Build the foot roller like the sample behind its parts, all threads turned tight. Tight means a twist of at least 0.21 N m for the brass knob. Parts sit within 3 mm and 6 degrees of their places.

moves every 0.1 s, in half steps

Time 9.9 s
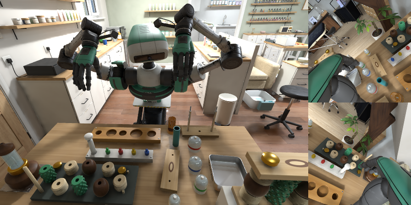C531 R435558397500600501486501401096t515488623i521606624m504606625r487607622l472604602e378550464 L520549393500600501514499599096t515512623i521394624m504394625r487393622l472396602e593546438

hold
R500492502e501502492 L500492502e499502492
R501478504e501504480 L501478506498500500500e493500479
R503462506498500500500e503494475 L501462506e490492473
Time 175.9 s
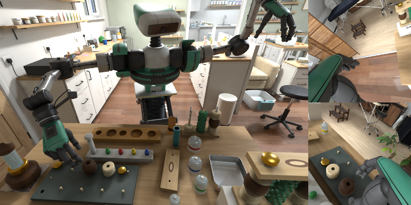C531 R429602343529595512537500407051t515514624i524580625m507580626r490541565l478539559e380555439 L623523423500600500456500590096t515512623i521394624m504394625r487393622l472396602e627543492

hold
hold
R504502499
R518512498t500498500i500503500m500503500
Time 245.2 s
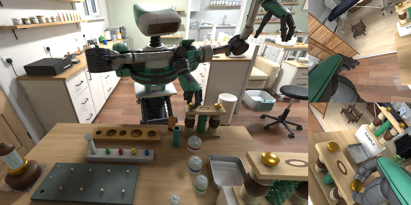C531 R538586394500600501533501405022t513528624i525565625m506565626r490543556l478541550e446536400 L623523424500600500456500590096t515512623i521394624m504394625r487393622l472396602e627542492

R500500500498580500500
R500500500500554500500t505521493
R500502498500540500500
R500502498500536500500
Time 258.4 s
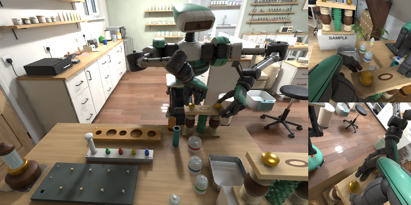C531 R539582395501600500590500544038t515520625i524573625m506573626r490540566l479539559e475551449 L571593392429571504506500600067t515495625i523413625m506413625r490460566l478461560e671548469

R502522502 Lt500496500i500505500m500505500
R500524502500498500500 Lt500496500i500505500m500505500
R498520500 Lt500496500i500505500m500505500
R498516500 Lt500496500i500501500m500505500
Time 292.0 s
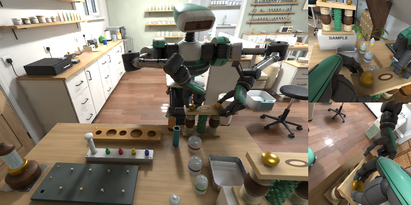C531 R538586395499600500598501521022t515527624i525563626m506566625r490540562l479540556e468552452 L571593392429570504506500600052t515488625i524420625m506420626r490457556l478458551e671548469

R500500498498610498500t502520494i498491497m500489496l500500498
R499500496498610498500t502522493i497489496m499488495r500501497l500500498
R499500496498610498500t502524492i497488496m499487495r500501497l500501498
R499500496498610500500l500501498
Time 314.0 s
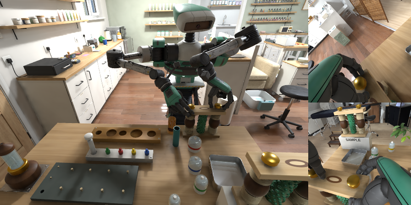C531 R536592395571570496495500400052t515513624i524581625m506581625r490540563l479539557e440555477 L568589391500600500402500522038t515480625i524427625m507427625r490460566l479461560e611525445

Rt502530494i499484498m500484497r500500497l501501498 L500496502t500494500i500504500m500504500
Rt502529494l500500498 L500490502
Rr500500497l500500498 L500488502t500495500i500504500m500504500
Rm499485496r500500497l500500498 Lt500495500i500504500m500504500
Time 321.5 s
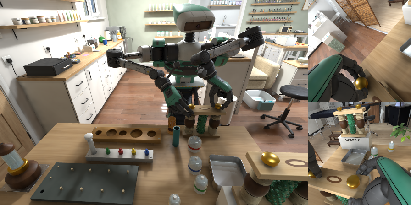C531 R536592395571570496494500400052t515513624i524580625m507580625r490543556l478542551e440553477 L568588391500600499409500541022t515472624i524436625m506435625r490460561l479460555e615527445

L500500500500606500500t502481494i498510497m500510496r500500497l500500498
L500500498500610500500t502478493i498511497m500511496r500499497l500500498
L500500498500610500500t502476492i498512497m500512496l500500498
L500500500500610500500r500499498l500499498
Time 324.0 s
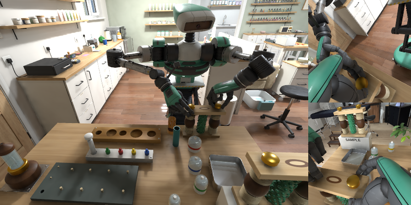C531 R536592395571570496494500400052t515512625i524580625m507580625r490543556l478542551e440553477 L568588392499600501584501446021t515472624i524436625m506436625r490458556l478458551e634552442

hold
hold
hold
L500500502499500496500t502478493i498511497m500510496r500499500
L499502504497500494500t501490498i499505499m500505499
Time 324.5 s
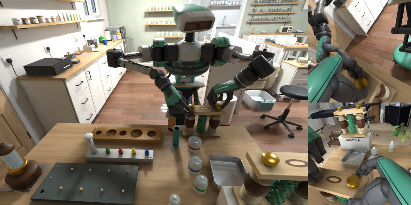C531 R536592395571570496494500400052t515512625i524580625m507580625r490543556l478542551e440553477 L568588392500600501584501446021t515472624i524436625m506436625r490458556l478458551e634552442

Lt500501500i500499500m500500501r500501500
L500502502500492498500m500499500r500501500
L500502500500456498500t500500499i500498500m500498500
L500502500500418498500t500501500i500497500m500497500
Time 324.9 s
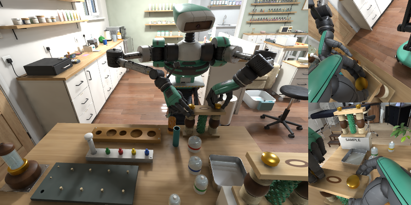C531 R536592395571570496494500400052t515512625i524580625m507580625r490543556l478542551e440553477 L568589392502600500593498463026t515475624i524435625m506434626r490458556l478458551e637552443

L502498500500396500500t501503500i500496500m500496500e588488541
L500496500498390502500t501506500i500493500m500493500r500500503l501502502
L498496498498390502500t500504500r500501503l501502505
L498498498498392502500r500501507l500501504e545460537
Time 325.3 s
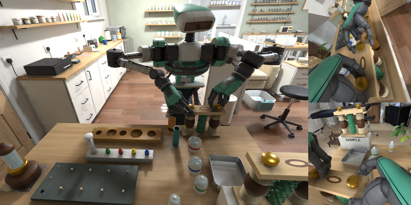C531 R536592395571570496494500400052t515513625i524580625m507580625r490543556l478542551e440554477 L568588392502600501593498537038t515480624i524428625m506427626r490459559l479460554e653549451

L498498498498394500500l500501503
L498496500498394500500m500500499r500500504l500500503
L498496500498392502500r500500502l500500503
L500496498498390502500i499500500r500500502
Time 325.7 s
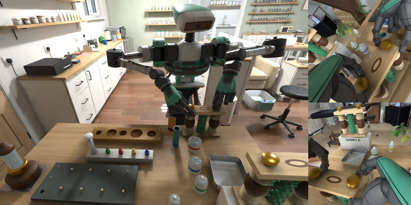C531 R536592395571570496494500400052t515513625i524580625m507580625r490543556l478542551e440553477 L568588392500600501543499590038t515480624i524427625m506427625r490460564l478461558e655540454

L500498498500390502500r500500502l501500502e445458477
L500498498500388500500
L500498498500388500500
L500498500500388498500
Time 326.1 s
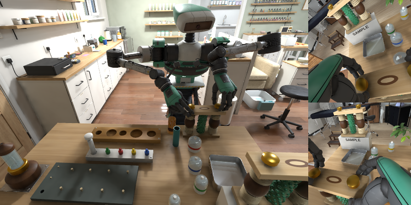C531 R536592395571570496494500400052t515513625i524580625m507580626r490543556l478542551e440554477 L568588391498600501467499595038t515480624i523427625m506427625r490459566l479461559e642533449

L500498502502390498500e403488468
L499500504502390500500e400488475
L499500504502390500500e394472488
L501500504502392498500e398480493
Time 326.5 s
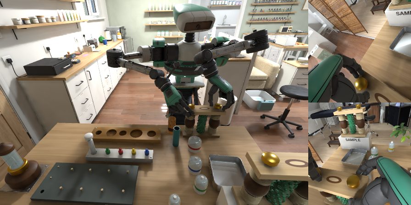C531 R536592395571570496494500400052t515513625i524580625m507580625r490543556l478542551e440554477 L568588391498600500411499545038t515480624i523427625m506427625r490459566l479461559e623530444

L499496504502424498500
L498500502502466500500
hold
hold
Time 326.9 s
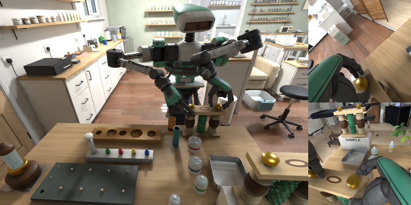C531 R536592395571570496494500400052t515513625i524580625m507580626r490543556l478542551e440554477 L568588391499600500402499521038t515480624i523427625m506427625r490459566l479461559e614530443

Lt500498500i500501500m500501500
L500498502t500495500i500505500m500504500
L502498500
Lt500496500i500505500m500504500
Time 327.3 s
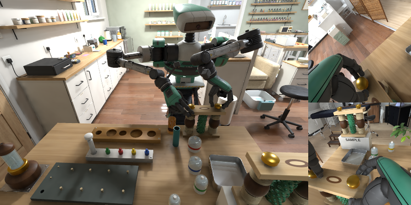C531 R536592395571570496494500400052t515513625i524580625m507580626r490543556l478542551e440554477 L568587391499600500402499522030t515476624i523432625m506431625r490459566l479461559e614529444

Lt500496500i500505500m500504500
Lt500496500i500505500m500504500
Lt500501500i500505500m500504500
Li501500500m500502500
L500500502t500491498i500504499m500503499r500500499
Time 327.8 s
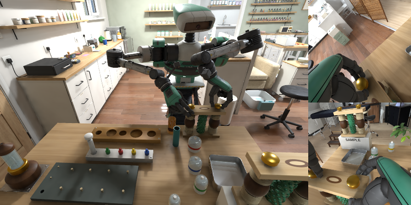C531 R536592395571570496494500400052t515513625i524580625m507580626r490543556l478542551e440554477 L568588391499600500402499522026t515476625i524436626m506434625r490459566l479461559e614529444

L500502502t501481495i499507497m500506497r500500497l500500498
L500502500500502500500t502474492i498512496m499510495
L500502500500534500500t502476493m499510496r500500497l501500497
L500500498500576500500r500500497
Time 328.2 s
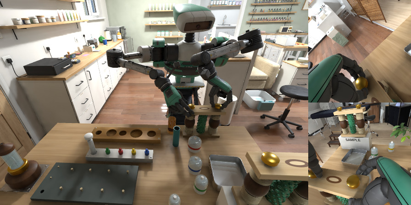C531 R536592395571570496494500400052t515512625i524580625m507580626r490543556l478542551e440554477 L568588391499600500405499530021t515472624i524437625m506436624r490460563l479461557e616529444

L502500500500602500500l501499498
L502500500498608500500i498512496r500500497l500500498
L500500498498610500500l500500498
L500500498500610498500
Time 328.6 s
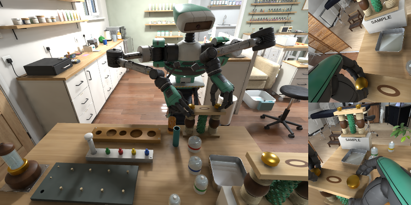C531 R536592395571570496494500400052t515513625i524580625m507580626r490543556l478542551e440554477 L568588392499600501442499581021t516472624i524437625m505436624r490460560l479460554e634528447

L502502498500610498500t501477492r500499497l500499498
L502502498500610500500
L502502500500610502500
L502502500500610502500i498511497r499499499l500499499
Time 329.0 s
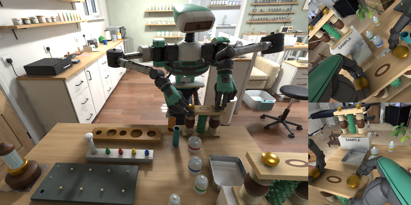C531 R536592395571570496494500400052t515513625i524580625m507580626r490543556l478542551e440554477 L568588392501600502525498597021t515472624i524437625m505436624r490459557l479459552e651535453

L502502500500610500500
Rt501531493i498485498m500485495 L502502500502610500500
L502504500502610500500r500499499
L502504500502610502500
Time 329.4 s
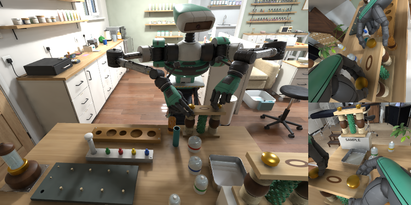C531 R536592395571570496494500400052t515513624i523580625m507580625r490543556l478542551e440554477 L568588392502600501580498560021t516472624i523436625m505435625r490458557l478458551e655545453

L502502500502610502500
L500502500502612502500t500478493i499513496
L500504502502612502500
L500504502504608501500
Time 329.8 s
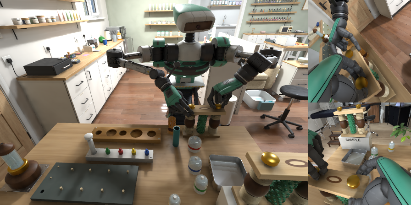C531 R536592395571570496494500400052t515513624i523580625m507580625r490543556l478542551e440554477 L568588392501600499597499477021t515472624i524437625m505435625r490458556l478458551e644552446

L500504502504576499500
L500502502502536500500
hold
hold
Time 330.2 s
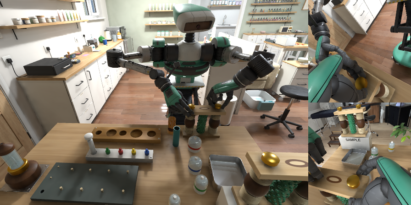C531 R536592395571570496494500400052t515513624i523580625m507580625r490543556l478542551e440554477 L568588392500600499584499446020t514472624i525438625m505435625r490458556l478458551e634553442

L500502502504500499500t502481494i498509497m500509497
Lt501492498i499504499m500504499e496494499
Lt500501500i500499500m500499500
L500502500502492500500t500501500
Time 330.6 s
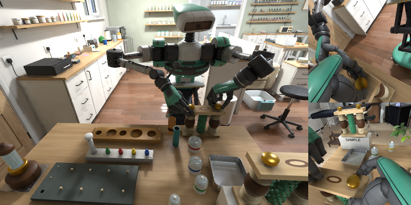C531 R536592395571570496494500400052t515513624i523580625m507580625r490543556l478542551e440553477 L568588392500600500584500446023t514473624i524437625m505435625r490458556l478458551e634552442

L500502500502456500500t500501500i500498500m500498500
L500500500500416498500t500501500i500498500m500498500
L500498500500394500500t500504500i500495500m500496500r500500501e592488545
L500496500500390502500t501506500i500491500m500492500r500501504l500502504
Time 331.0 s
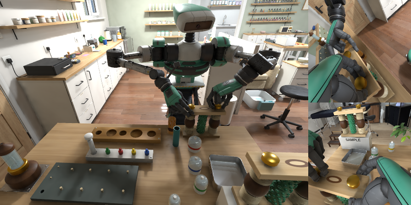C531 R536592395571570496495500400052t515513624i523580625m507580625r490543556l478542551e440553477 L568589392501600501598499481026t513474624i525434625m506432625r490458556l478458551e646552447

L498496498498390502500i499491500m501494500l500501503
L498498498498392500500i499495500m501498500r500502506l501503504e545460537
L498498498498396500500i499499500r500501505l501502503
L498496498498398502500t501500500i500501500r500501505l501501503
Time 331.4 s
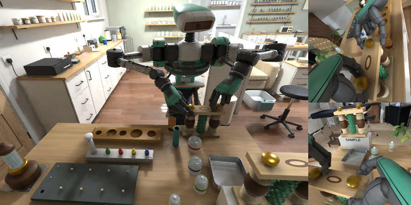C531 R536592395571570496495500400052t515513624i523580625m507580625r490543556l478542551e440553477 L568589392500600501579499561039t514480624i524426625m506427625r490460563l479462556e656544454

L498496500500396502500r500500502
L500498500500392502500r500500502l500500501e468460488
L500498498498390500500l500500501
L500498498498388500500l500500501e431464469
